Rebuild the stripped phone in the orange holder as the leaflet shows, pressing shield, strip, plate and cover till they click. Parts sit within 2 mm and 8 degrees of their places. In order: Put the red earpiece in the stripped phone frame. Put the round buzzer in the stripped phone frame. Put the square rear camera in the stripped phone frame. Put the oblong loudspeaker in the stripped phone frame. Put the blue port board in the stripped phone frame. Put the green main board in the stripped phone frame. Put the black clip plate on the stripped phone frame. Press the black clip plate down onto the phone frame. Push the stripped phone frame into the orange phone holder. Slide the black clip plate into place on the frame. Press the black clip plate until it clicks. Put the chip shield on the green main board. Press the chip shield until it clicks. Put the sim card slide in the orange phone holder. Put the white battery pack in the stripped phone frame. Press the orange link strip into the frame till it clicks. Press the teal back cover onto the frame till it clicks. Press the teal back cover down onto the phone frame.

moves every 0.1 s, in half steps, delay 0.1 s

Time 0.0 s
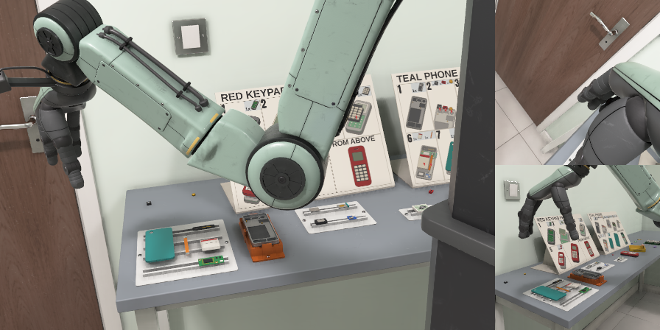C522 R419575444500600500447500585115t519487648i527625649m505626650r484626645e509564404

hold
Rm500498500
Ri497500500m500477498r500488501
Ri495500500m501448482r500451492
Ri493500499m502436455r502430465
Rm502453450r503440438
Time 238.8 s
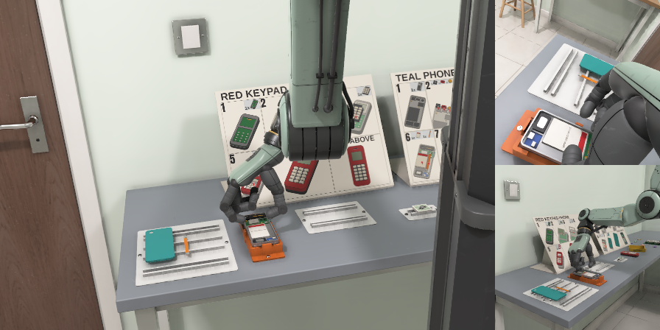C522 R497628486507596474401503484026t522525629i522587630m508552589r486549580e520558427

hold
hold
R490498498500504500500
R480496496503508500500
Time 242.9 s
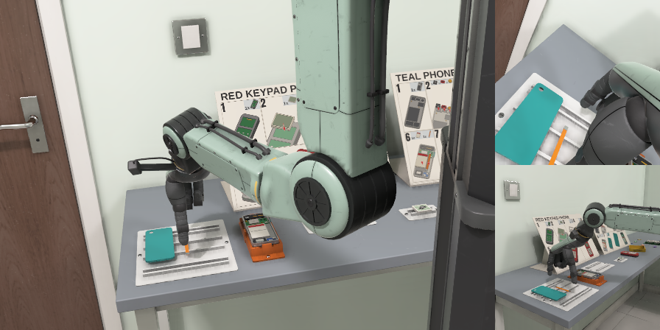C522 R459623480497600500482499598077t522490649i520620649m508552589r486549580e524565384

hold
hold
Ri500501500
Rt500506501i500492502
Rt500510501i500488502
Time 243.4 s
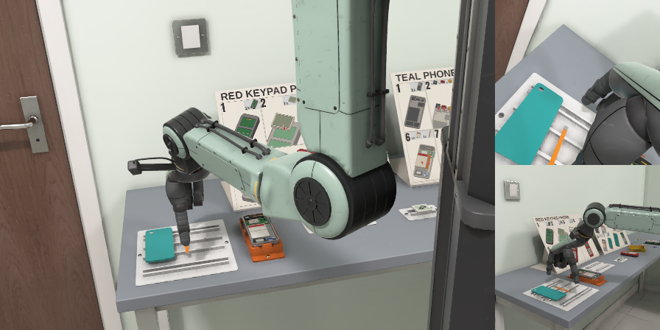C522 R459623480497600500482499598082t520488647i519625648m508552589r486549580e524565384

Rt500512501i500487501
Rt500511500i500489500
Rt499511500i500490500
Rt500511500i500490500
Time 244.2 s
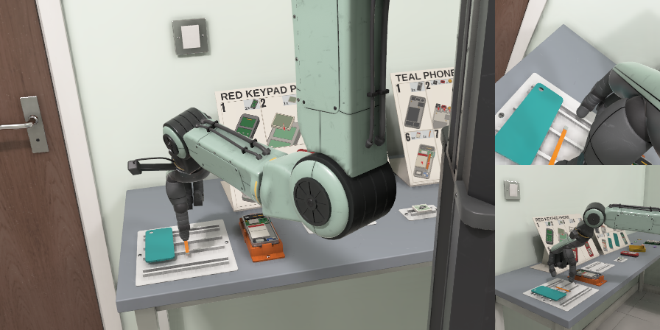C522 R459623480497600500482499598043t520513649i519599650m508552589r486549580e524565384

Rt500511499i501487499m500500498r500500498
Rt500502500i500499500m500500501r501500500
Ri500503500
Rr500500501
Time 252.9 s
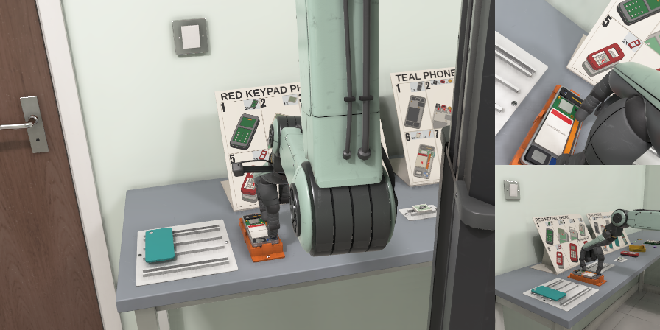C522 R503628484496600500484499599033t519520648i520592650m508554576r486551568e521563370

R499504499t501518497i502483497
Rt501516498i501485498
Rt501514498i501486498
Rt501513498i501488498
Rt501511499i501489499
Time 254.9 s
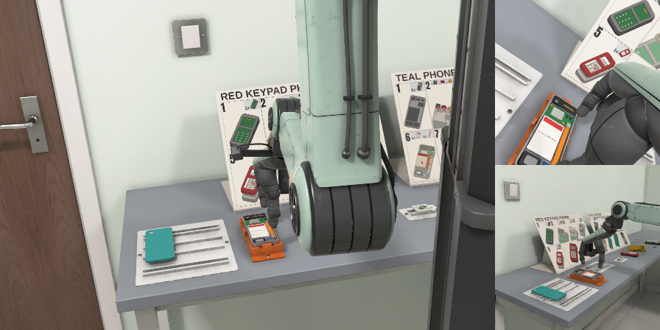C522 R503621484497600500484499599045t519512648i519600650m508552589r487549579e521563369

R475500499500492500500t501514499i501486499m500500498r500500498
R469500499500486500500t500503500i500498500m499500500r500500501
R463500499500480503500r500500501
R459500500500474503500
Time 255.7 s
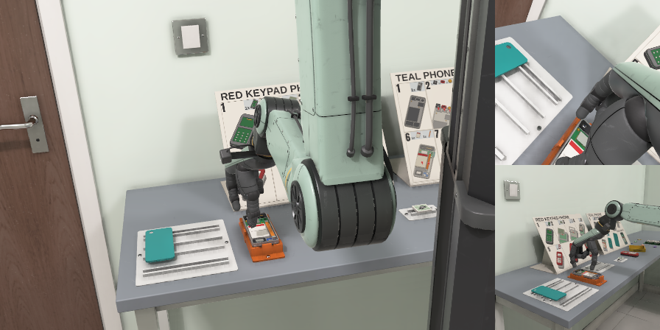C522 R489621484496600500457499590038t519517648i519596650m507552590r487549580e522564374

R460500499500464503500
R462500500500466503500
R462498500499466501500
R463500499499464501500
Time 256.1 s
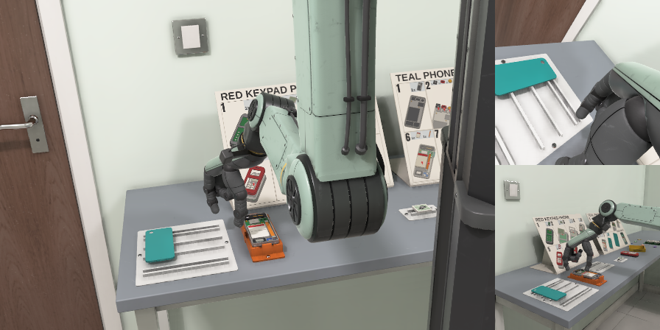C522 R480621484496600498434499575038t519516648i519596650m508552590r487549580e521565380

R462500500500464503500
R462500500499464501500
R463500499499466501500
R463498499499466501500
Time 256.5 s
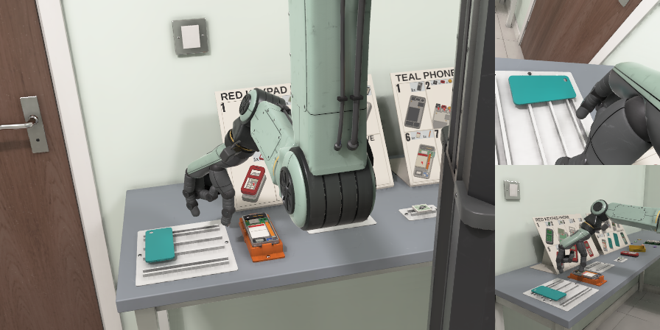C522 R471621483497600497414499551038t519516648i519596650m508552590r487549580e519565391

R463500499499464501500
R462500500499464501500
R460500499499466501500
R459498500499466501500
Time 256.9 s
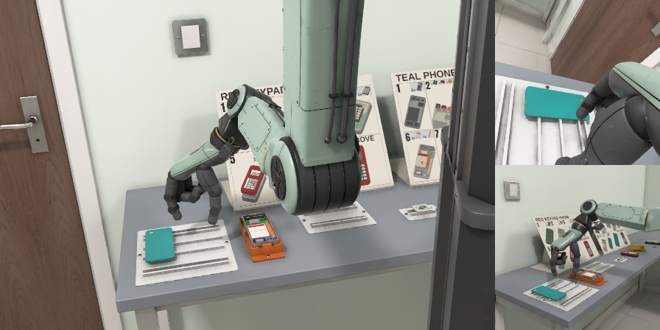C522 R463621483497600495404499530038t519516648i519596650m508552590r487549580e517565398

R458498499499464501500
R456500500499466501500
R456500500499468501500
R460500499499474501500
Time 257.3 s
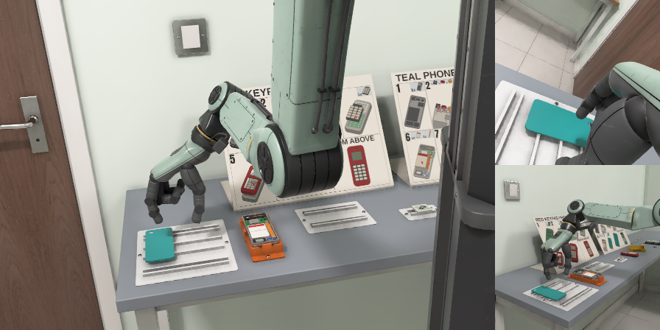C522 R454621483498600494400498503038t519516648i519596650m508552590r487549580e513563409

R466500499499478501500
R472500499499482501500
R477500499499488501500
R486506500500494500500
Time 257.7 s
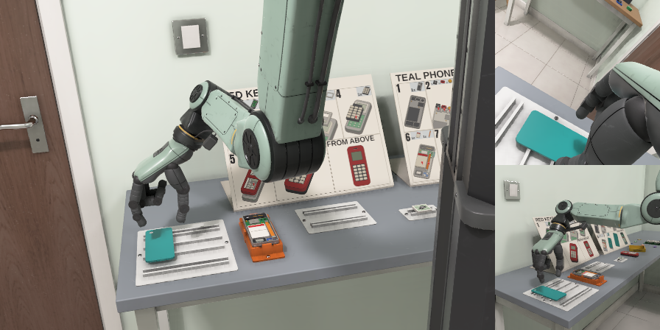C522 R446621483499600493401498484038t519516648i519596650m508552590r487549580e508560418

R492508500500496500500
R499506499
R500502500
hold
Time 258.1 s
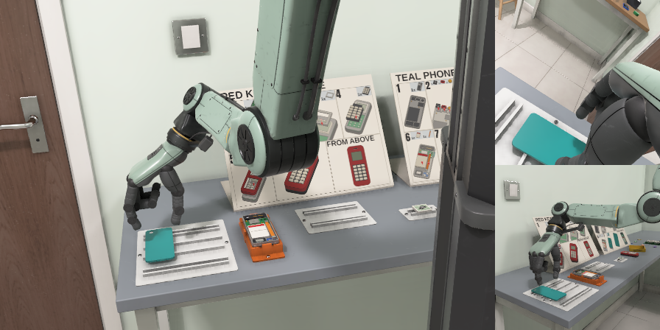C522 R444622483499600492402498482038t519516648i519596650m508552590r487549580e507560419

hold
R500504506
R500508508
R500514508
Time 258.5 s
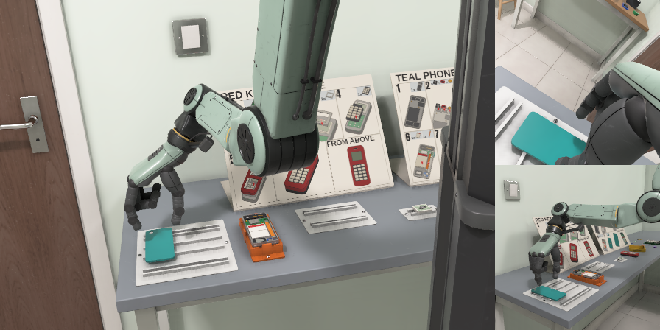C522 R444623483499600492402498482038t519516648i519596650m508552590r487549580e507559420

R498520507
R498528504
R499532501
R500530500
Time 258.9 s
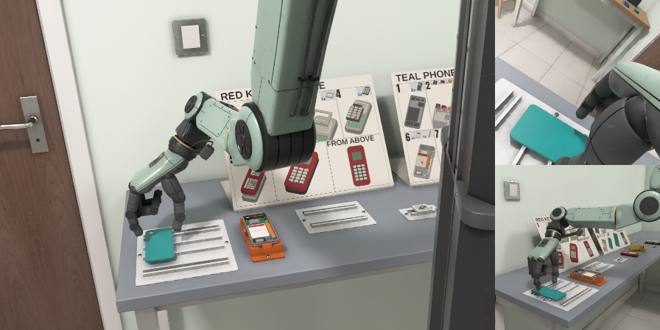C522 R444629485499600492402498482038t519516648i519596650m508552590r487549580e506559422

R500524500
R500514500
hold
hold
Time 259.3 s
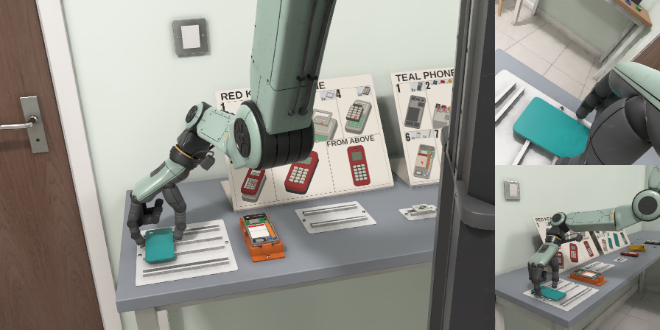C522 R444633485499600492402498482038t519516648i519596650m508552590r487549580e506558422

Rt500502500i500498500
Rt500505500i500495500
hold
Rt500504500i500495500
Rt500503500i500495500
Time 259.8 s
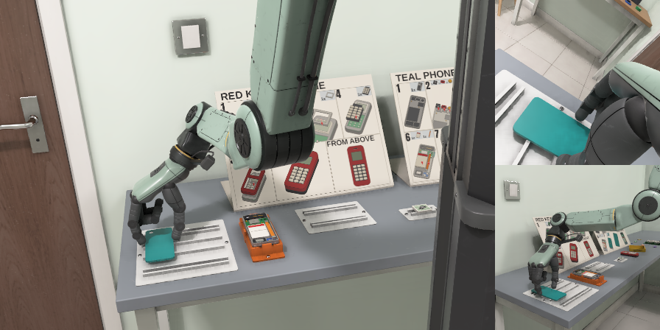C522 R444633485499600492402498482031t519521648i520592650m508552590r487549580e506559422

Rt500503500i500495500
Rt500503500i500495500
Rt500504500i500495500
Rt500499500i500495500
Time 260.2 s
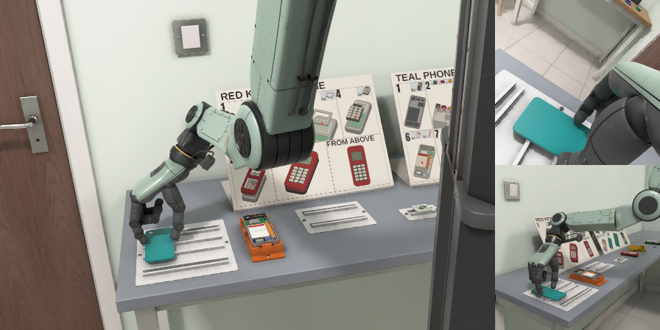C522 R444632485499600492402498482027t519523649i520587650m508552590r487549580e506559422

Ri500495500
Rt500501500i500499500
Rt501509499i501493499m500500498r500500498
Rt501516498i501487497m500500496r500500496
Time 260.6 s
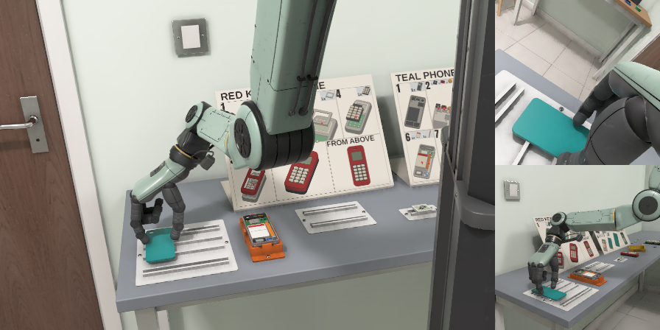C522 R444632485499600492402498482026t519523649i520584650m508552590r487549580e506559422

Rt501519496i502482495
Rm500500496r500500496
R500496500m500500496r500500497
R500488500r500500497
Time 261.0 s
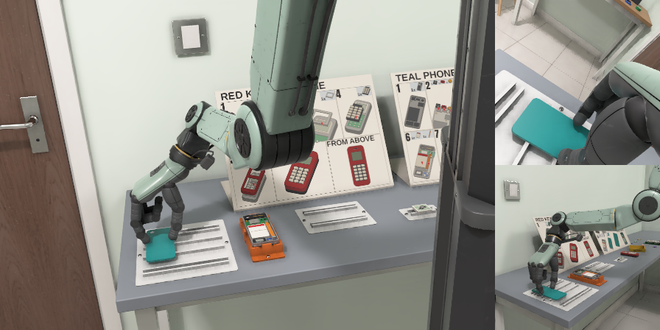C522 R444632485499600492402498482022t520527648i520583650m508552584r487549574e506559422

R500482500m500500496r500501497
R500482500m500500496r500501497
R500488500
R500496500m500500497r500501497
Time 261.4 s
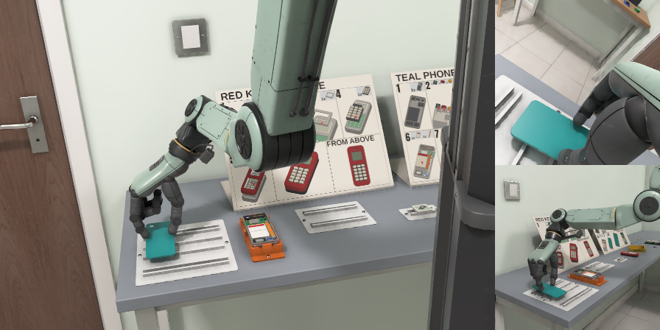C522 R444629485499600493402498482022t519526648i520583650m508552579r487550571e506559421

hold
Rm500501498r500501497
R500498500
R503492500
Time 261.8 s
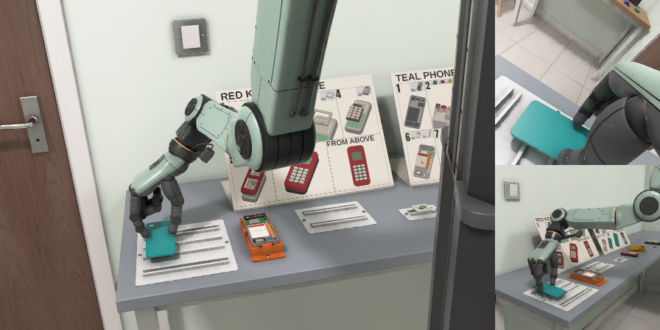C522 R444629485499600492402498482022t519526648i520583650m508553577r486551568e506559421

R508486500m500501499r500501500
R520488501
R532492503
R552496503
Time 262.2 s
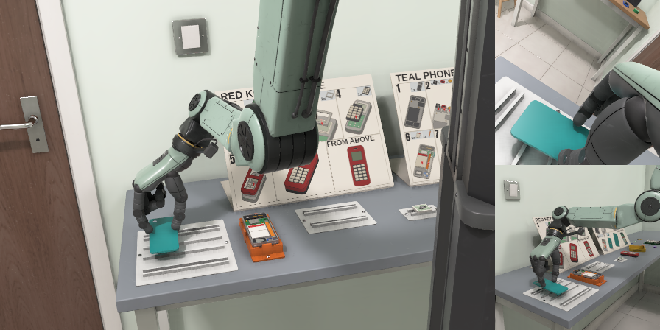C522 R447626485499600493402498482023t519526648i520583650m508554576r486552568e507559420

R566498507497500500500
R580500507
R592500507496500498500
R597500508
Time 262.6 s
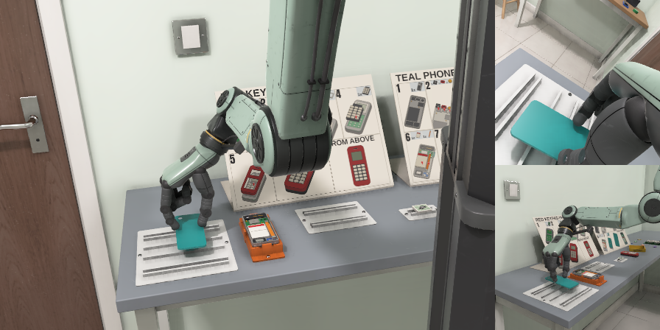C522 R463626486498600491402497482023t519526648i520583650m508554576r486552568e512560419

R597498508497500497500
R595500508496500496500
R588500506
R575500507497500497500
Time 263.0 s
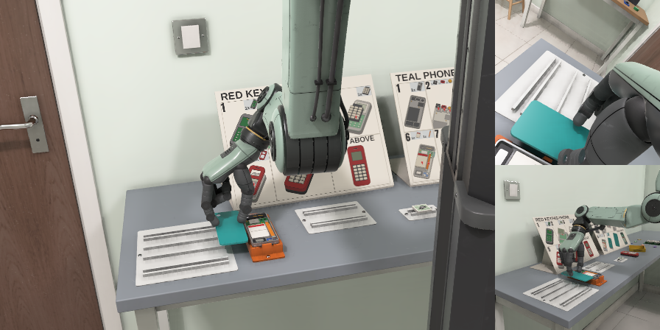C522 R486626487499599489402497482023t519526648i520583650m508554576r486552568e519560419

R561500506
R542498504
R528498501
R515500502
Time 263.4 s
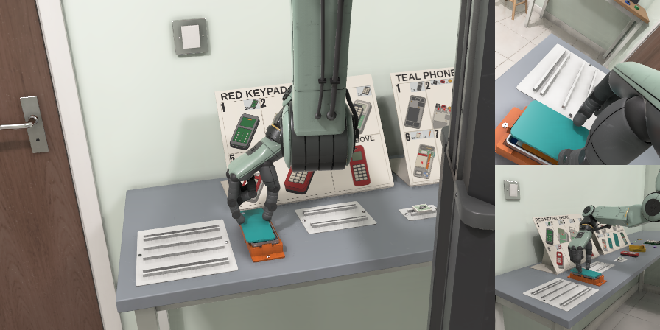C522 R496625488499599488402497483023t519526648i520583650m508554576r486552568e521560420

hold
R500500500499498499500
hold
hold
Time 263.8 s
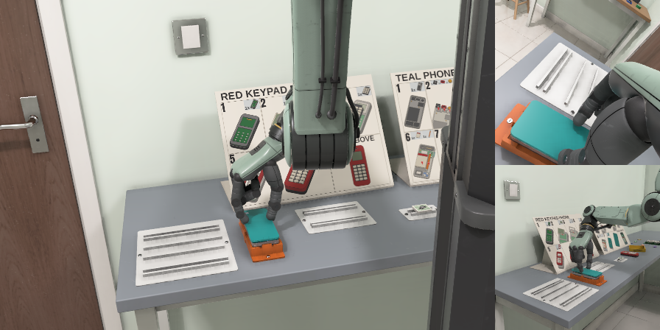C522 R497626488500599488402498482023t519526648i520583650m508554576r486552568e521560421

R500506500497498500500
R500510500496498498500
R500510500
R500508500
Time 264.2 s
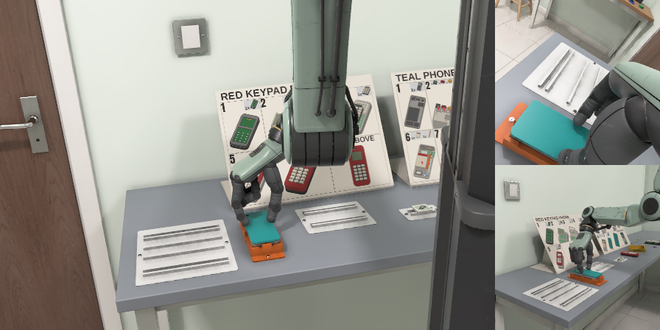C522 R497627488501599486402498481023t519526648i520583650m508554576r486552568e521559422

R500506500
hold
hold
hold
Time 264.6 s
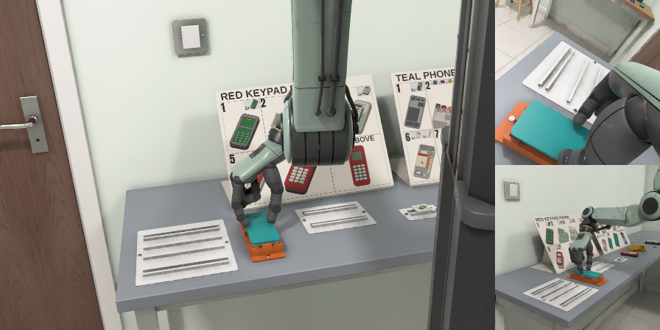C522 R497627488501599486402499481023t519526648i520583650m508554576r486552568e521559423

hold
hold
R500510497
R500514497
R502520496
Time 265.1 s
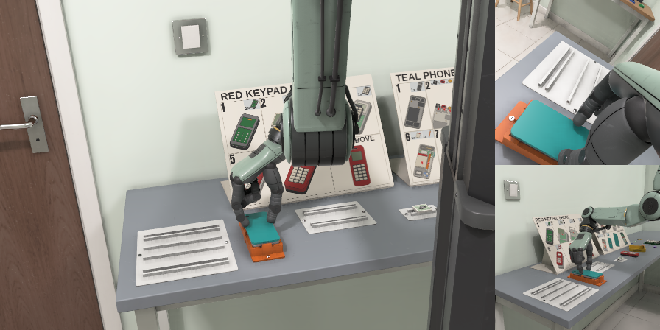C522 R497628488501599486402499481023t520526648i520583650m508554576r486552568e521559422

R502524496
R502528496
R500532494
hold
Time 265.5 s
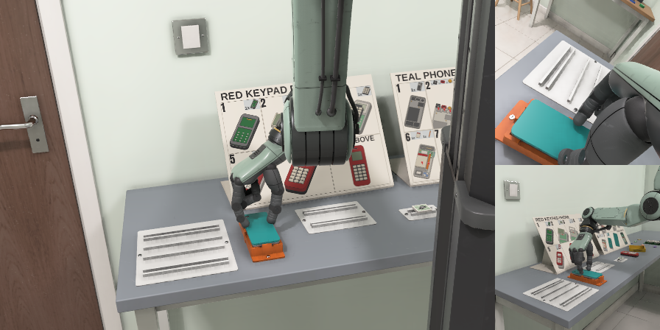C522 R497628488501599487402499481023t520527648i520583649m508554576r486552568e521559423

hold
R502526496
R500518497
R499512499
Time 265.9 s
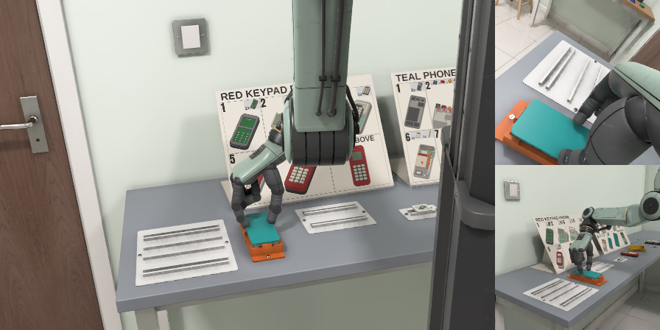C522 R497628488501599487402499481023t520527648i520583649m508554576r486552568e521559423

R499506499499500501500
hold
hold
R500504500i502484496
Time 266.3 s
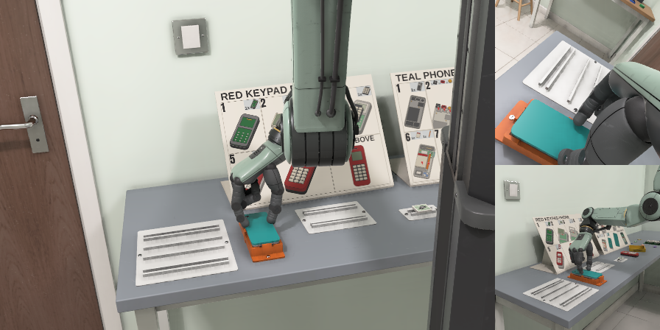C522 R497628488501599486402499481023t520527648i520583649m508554576r486552568e521559422

R500500500t500509499i501492499m500499503r500499502
R500488500t500494501i500507501m500500507r500499506
R500474500t500485501i500518501m500497510r500497511
R499458499t500482500i500520500m500499507r500497508
